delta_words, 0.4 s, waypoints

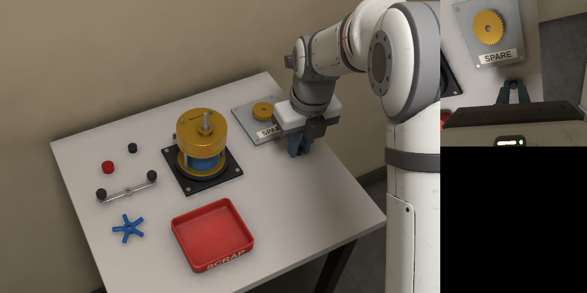R 171 750 621, 1 100 0, 93 -1 36, 16. Camera 763, 2 77 64, 100 -3 0

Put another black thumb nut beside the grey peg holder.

R down 1 tipaway 0 open 15
